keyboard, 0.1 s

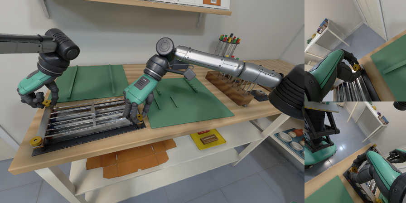R -10 311 295, 1 100 0, -72 0 -69, 16, tips 15 31 123, 23 61 124, 6 63 124, -10 41 62, -21 39 57. L -329 315 333, -1 100 0, 94 1 33, 17, tips 15 -30 123, 23 -63 124, 6 -62 123, -10 -40 63, -21 -40 57. Base. Head -22 25. Camera 1185, 6 63 77, 99 -10 0

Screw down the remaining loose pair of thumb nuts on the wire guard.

R> e5 x15 ring 0 0 -1 L> w1 e5 x16 thumb 0 -1 0 index 0 2 0 middle 0 2 0 little 1 -1 -2
